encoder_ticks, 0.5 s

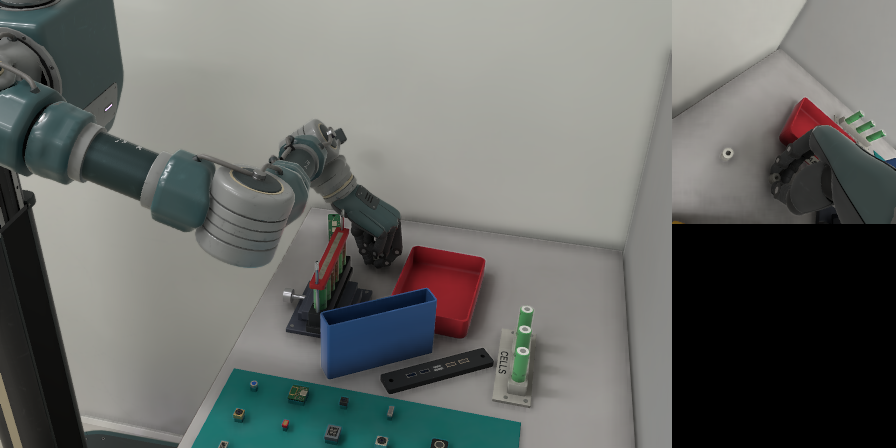R joints 73 4 -102 94 34 -85 102, 492 155 815, 1 0 -100, 100 -4 1, 3, tips 15 35 124, 25 55 126, 6 52 124, -10 43 57, -22 41 52. Torso joints 686. Base. Camera 655 -917 1568, -18 83 -54, 98 21 0
2875,2091,885,3115,2432,1086,3209,3,15,35,124,25,55,126,6,52,124,-10,43,57,-22,41,52,686,0,0,2048

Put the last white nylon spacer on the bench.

2875,2092,885,3114,2432,1087,3208,9,14,32,124,25,59,126,6,56,123,-10,43,56,-22,42,51,686,0,0,2048
